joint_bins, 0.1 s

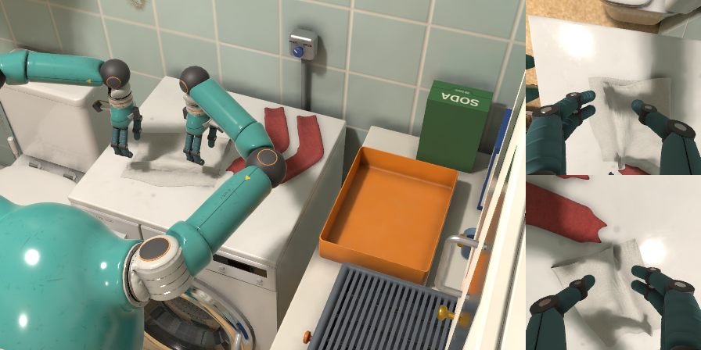R joints 111 47 -62 85 91 -102 -111, 556 -87 926, 0 -1 -100, -99 11 0, 50, tips 0 -34 145, 12 33 147, -12 33 146. L joints 132 58 -95 99 -70 81 69, 508 106 932, 0 0 -100, 100 7 0, 50, tips 0 34 146, 12 -33 146, -12 -33 146. Torso joints 384. Base. Camera -564 -744 2181, 63 28 -72, 37 -93 -3

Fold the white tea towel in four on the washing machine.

127 128 126 127 128 130 121 104 128 127 128 128 128 128 128 129 128 127 127 127 128 127 126 133 104 128 128 128 128 127 128 128 128 128 128 128 128 128
